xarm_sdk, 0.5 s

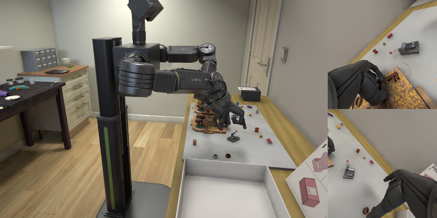R 482 -276 948, 0 1 -100, 98 17 1, 58, tips 13 -9 104, 12 88 104, 6 36 62, -9 34 56, -19 34 49. L 468 -48 840, 0 0 -100, -100 -9 0, 0, tips 15 -30 90, 17 -46 91, 5 -38 52, -9 -36 47, -19 -36 43. Base. Camera 348 -1101 1314, -15 93 -35, 99 16 0
right.set_servo_cartesian([482.3, -276.0, 948.1, 179.7, -0.4, 100.0])
right.set_gripper_position(613)
right.move_thumb(13.2, -8.6, 103.9)
right.move_index(12.4, 88.0, 104.1)
right.move_middle(5.5, 36.1, 62.2)
right.move_ring(-8.6, 33.9, 55.6)
right.move_little(-18.5, 33.7, 49.0)
left.set_servo_cartesian([468.2, -48.1, 839.9, 179.9, -0.1, -85.0])
left.set_gripper_position(0)
left.move_thumb(15.3, -30.5, 90.2)
left.move_index(16.8, -46.3, 91.3)
left.move_middle(5.4, -37.7, 52.4)
left.move_ring(-9.0, -35.8, 46.6)
left.move_little(-18.5, -35.6, 42.9)
base.move(0.0, 0.0, 0.0)

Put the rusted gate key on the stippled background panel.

right.set_servo_cartesian([475.4, -281.9, 944.6, 179.7, -0.5, 99.2])
right.set_gripper_position(452)
right.move_thumb(12.7, 2.3, 104.6)
right.move_index(12.4, 75.4, 105.3)
right.move_middle(5.5, 36.6, 62.1)
right.move_ring(-8.7, 33.8, 54.8)
right.move_little(-18.0, 33.2, 49.5)
left.set_servo_cartesian([468.1, -48.2, 838.2, 179.9, -0.1, -85.1])
left.move_thumb(14.8, -29.9, 90.3)
left.move_middle(5.5, -37.7, 52.3)
left.move_ring(-9.2, -36.0, 46.3)
left.move_little(-18.2, -35.6, 42.9)
